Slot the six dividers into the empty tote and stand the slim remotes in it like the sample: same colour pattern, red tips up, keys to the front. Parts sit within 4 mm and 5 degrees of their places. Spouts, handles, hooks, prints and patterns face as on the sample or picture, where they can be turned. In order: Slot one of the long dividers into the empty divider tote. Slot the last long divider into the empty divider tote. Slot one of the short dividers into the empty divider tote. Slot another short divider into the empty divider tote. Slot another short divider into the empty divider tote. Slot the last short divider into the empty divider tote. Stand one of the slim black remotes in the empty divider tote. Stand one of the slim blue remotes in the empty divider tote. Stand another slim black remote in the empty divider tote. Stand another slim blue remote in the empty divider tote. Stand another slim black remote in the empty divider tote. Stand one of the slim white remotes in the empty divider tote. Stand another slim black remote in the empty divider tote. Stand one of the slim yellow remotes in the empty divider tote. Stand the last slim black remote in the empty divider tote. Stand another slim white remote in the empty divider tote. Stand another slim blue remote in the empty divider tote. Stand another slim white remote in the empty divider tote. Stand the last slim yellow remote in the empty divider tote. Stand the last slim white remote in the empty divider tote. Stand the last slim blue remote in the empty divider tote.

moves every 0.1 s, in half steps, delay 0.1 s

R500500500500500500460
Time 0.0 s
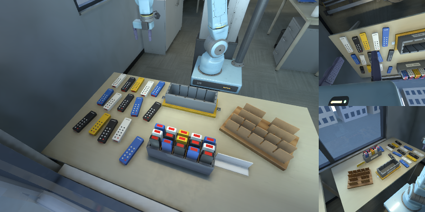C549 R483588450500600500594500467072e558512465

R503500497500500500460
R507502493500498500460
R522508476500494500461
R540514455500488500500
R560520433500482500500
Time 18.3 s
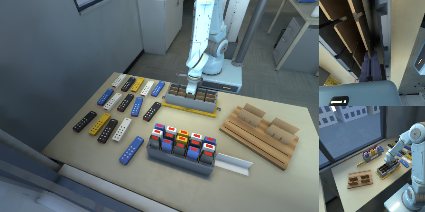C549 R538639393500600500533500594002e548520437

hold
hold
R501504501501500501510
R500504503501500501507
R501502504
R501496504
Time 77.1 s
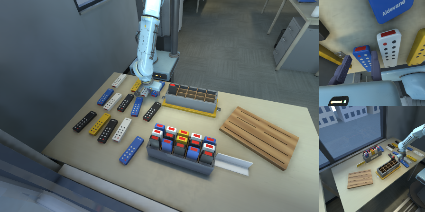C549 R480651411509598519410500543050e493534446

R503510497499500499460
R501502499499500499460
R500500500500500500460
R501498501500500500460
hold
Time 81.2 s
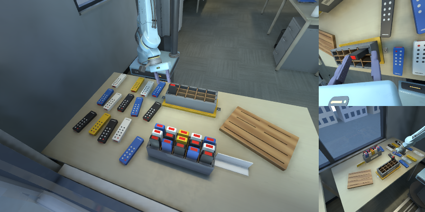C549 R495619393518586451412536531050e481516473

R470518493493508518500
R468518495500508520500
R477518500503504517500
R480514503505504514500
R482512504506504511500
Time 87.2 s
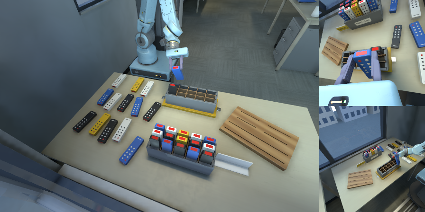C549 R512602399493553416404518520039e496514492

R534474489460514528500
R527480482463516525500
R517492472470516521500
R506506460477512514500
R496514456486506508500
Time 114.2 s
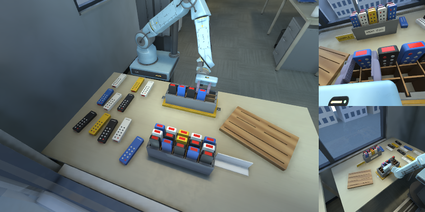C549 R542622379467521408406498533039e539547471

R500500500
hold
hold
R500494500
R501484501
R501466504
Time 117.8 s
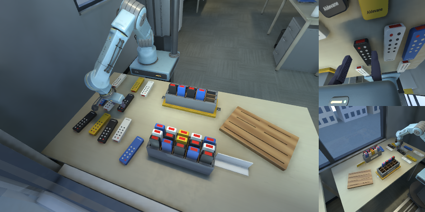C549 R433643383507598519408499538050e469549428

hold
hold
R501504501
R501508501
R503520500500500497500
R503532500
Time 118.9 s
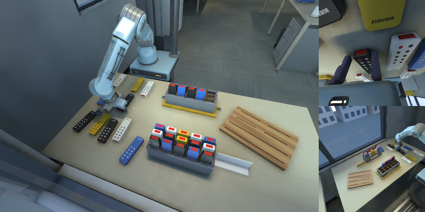C549 R434653382508598519408500538050e469554424

R500498500500500500460
R500496500500500500460
R500498500
hold
hold
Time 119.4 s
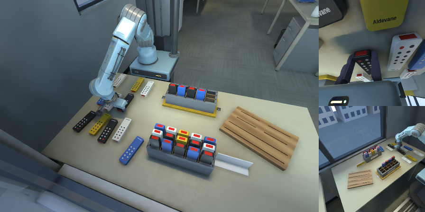C549 R434653382508598519407500538039e469554424

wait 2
R500494500
R504486501499500499500
R518464502494498497500
R538442502490494496500
R562420504483492491500
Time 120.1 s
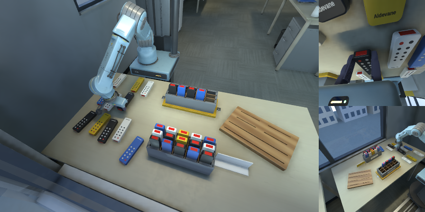C549 R436649382509598517407502537039e470551426

R583408505475490488500
R596402507472488488500
R599404507469486488500
R600406506469486488500
R602408507468488490500
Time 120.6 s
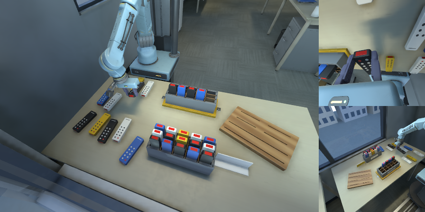C549 R458625384517598496405518525039e477530447

R606412506466488491500
R607422507463488494500
R607442507462490495500
R610460507460492497500
R606476506462496498500
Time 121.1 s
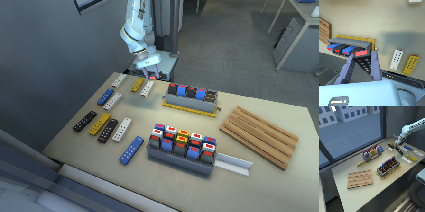C549 R487603386526590466405529506039e481516472

R603484506460498499500
R599486507462500504500
R595486505463502505500
R593484504462506507500
R590484504462508509500
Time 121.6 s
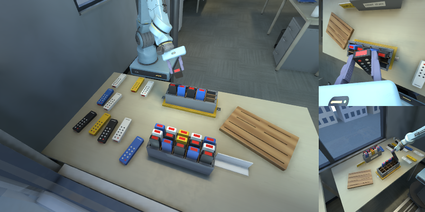C549 R514599388525573437404528494039e484513483

R592484505462512512500
R589486505463518514500
R585488507464522518500
R578490508466526519500
R573490507469532519500
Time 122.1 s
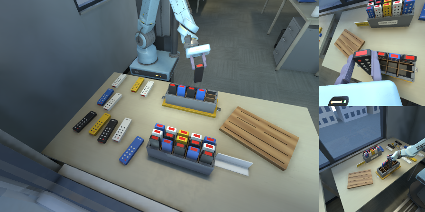C549 R538595389507550413401514500039e500517484

R569490505471536519500
R559496498474534517500
R545500486479528512500e591560498
R522510465484520507500
R503520449490512504500
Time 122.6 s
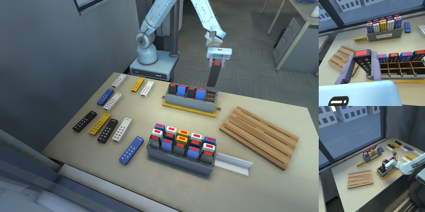C549 R555593389474526407404501527039e527530484

R488526442494506503500
R485526450
R489516469
R495508483
R499504493
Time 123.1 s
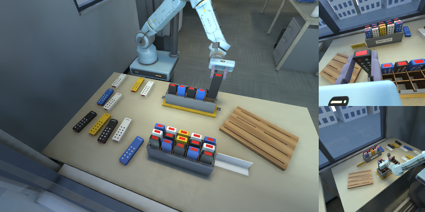C549 R554599376468520408406501533039e534539476

hold
hold
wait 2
R499500501501500501500
hold
R499506499503500503500
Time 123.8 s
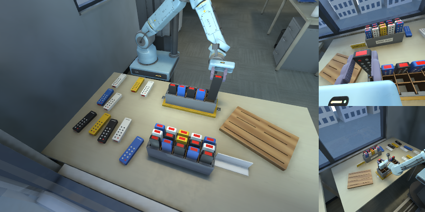C549 R554600376468521408406500533039e534539476

R499514499504500504500
R499526499
R500538500
R500550500
R500558500
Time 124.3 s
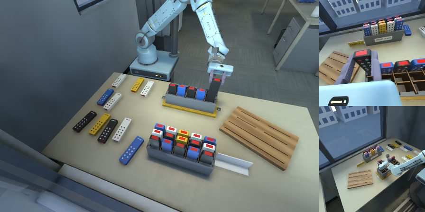C549 R553605375467522408406497533039e536542474

R500558500
R500554500
R499544501
R499534501
R501520501
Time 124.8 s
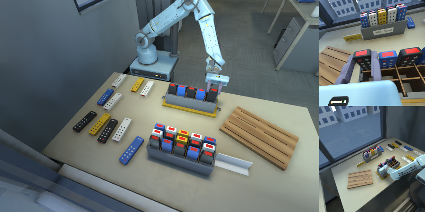C549 R553619375467522408406497533039e542550471

R500510500
hold
hold
hold
R500500500500500500511
hold
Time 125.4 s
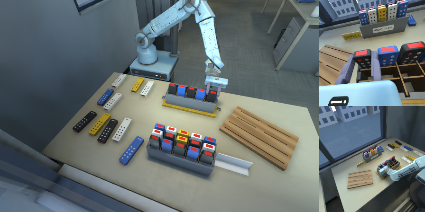C549 R553622375468522408406498533039e543552470

hold
hold
R501498501
R501492501
R501474501
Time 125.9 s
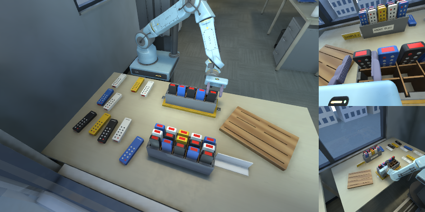C549 R553622375468522408406498533050e543552470

R500452503
R494434506503498500500
R484426510509492497500
R466434514516484490500
R445458521524478485500
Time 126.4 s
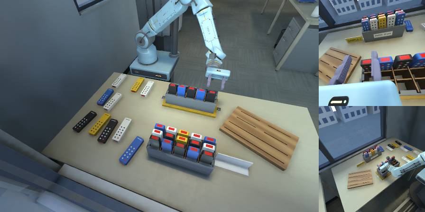C549 R552609377470525408405497530050e535541474

R429484525533476479500
R422506529536476474500
R416518531537478472500
R412522533540482472500
R410522534541488471500
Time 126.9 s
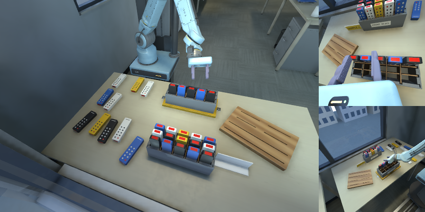C549 R533605384498553415401511510050e506521477

R408522537543492472500
R406522536544496477500
R405522534546500481500
R406522536547502485500e486496505
R405520537547504491500e486500494
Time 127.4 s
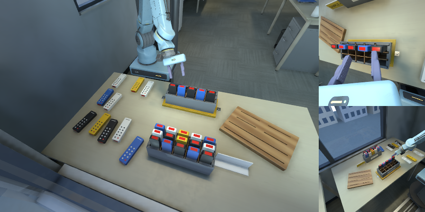C549 R509611394518580443405530512050e487514481

R398522535548506495500e492504480
R402524537551506501500
R403538536551506506500
R405558534552506511500
R410578531549506513500
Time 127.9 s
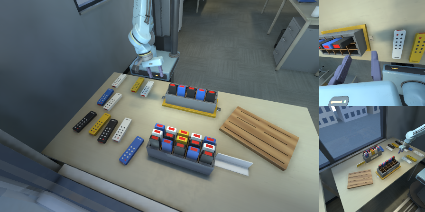C549 R483618405520596482407524528050e485516474

R423594527544504516500
R442592523534502515500
R462578515523500509500
R479554510511500506500
R491530503
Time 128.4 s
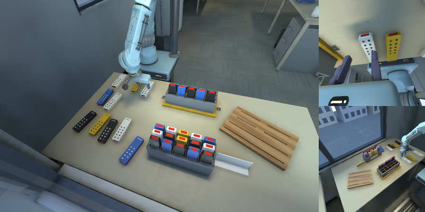C549 R465640412509598517407502536050e489530450

R499512501
R499504499
R499500499500500500500
R500500500
hold
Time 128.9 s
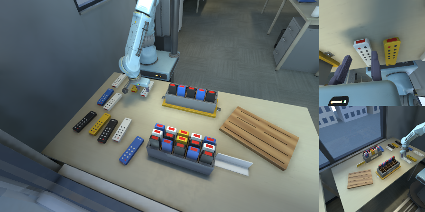C549 R464644412508598519407500536050e489533447

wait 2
R501502499
R500508497
R499520499500498500500
R499530499
R503534500
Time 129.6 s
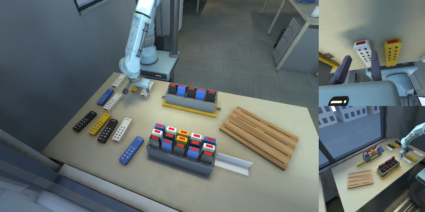C549 R464646412507598519407500536050e489534445

R506532497
R504522499
R504512499501500499460
R503502500501500499460
R500498500500500500460
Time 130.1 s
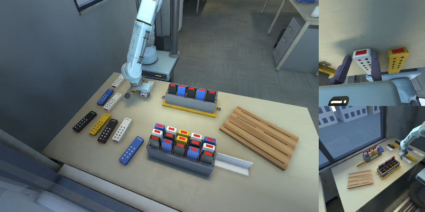C549 R465653411508598519406500535047e490538441

R500498500499500501460
hold
R500500500
hold
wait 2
R500494500
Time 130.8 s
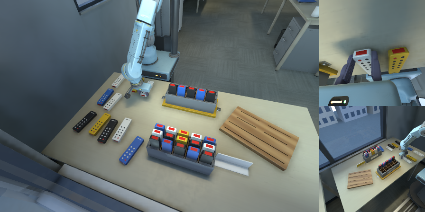C549 R465653411507598519406500535039e490538441

R501486499
R509464497493500501500
R520438495484502501500
R534408492473502501500
R547390485463500502500
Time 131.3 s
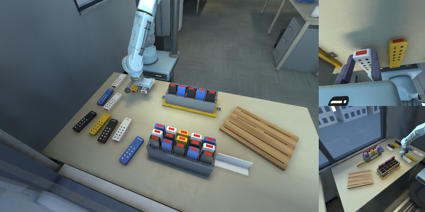C549 R468643411507599511407502536039e491532448

R557384484456502501500
R562390484452504499500
R562410484452504497500
R565430484452504494500
R564448482452506494500
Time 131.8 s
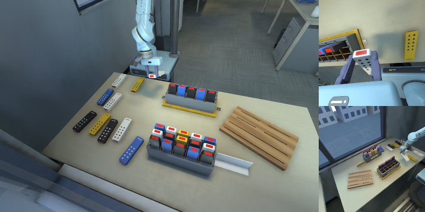C549 R483615406507595468408519534039e487514481

R561460485452506494500
R560466484452506494500
R553468485455508497500e498496521
R547468488455510505500e511500514
R541470491456512515500e525502509
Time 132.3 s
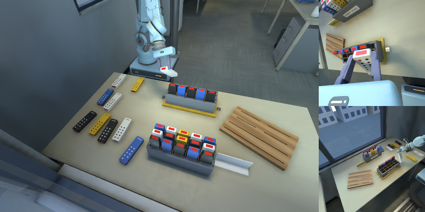C549 R499604402508572431411537528039e483511493

R534472492459514526500
R527474493460516533500
R523476495463514539500
R518478496467512543500
R514484495474510539500
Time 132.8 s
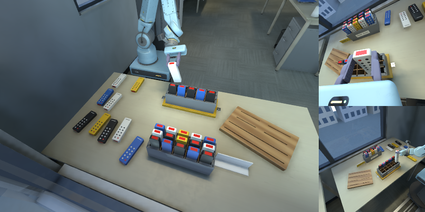C549 R507598400482540410406520528039e497513495

R511494494480510534500
R506504494486506525500
R503514494493504515500e557528495
R499518493498502507500e538522493
R500516494
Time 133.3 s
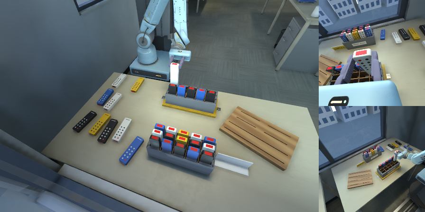C549 R509598399468522408406501533039e516521494

R497508497
hold
R500500500
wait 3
R501502501
R500508503
R500516503
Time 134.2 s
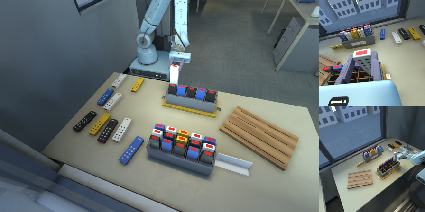C549 R509600398468522408406501533039e519523493

R500528500
R500540500
R499550499
R500558500
R500562500
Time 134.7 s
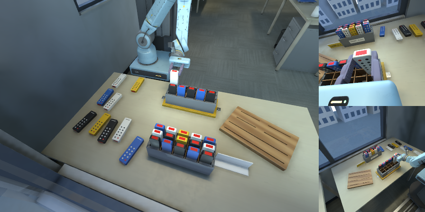C549 R509608398468522408406501533039e526529489

R500558500
R500548500
R500534500
R500520500
R500510500
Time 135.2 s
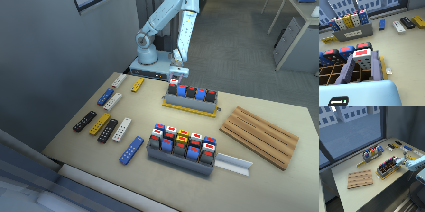C549 R509622398468522408406501533039e536539481

hold
hold
R500500500500500500500
hold
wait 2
R500500500500500500512
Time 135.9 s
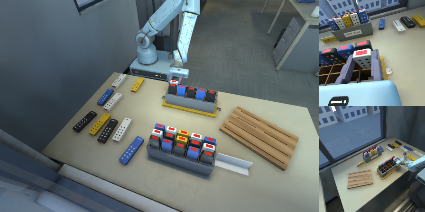C549 R509623399468521408406501533039e537540481

hold
hold
hold
hold
R500496500
R500492500
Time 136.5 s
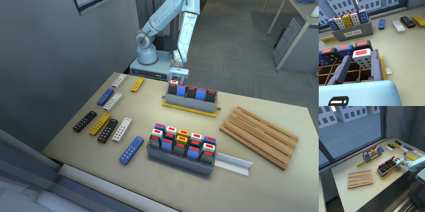C549 R509623399468521408406501533051e537540481

R501474501
R501456504
R496452501506500497500
R487462493510502493500
R466482480517504486500
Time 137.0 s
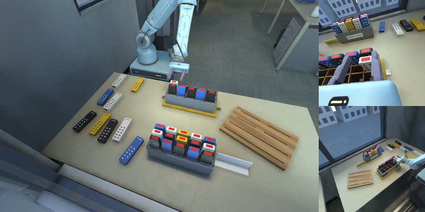C549 R508614399468524408406501533051e530533485

R449504468524506479500
R434518455531506475500
R426524450534508472500
R419526448534508472500
R417526447534506475500
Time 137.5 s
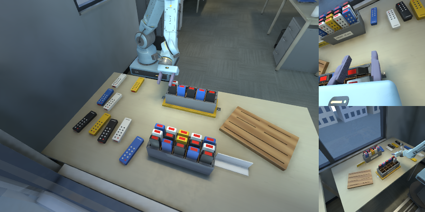C549 R492617388471553420409511541051e511524476

R416526445533504476500
R419526445531502478500
R416526445531500481500
R416524445531498483500
R416524445531496483500e443530430
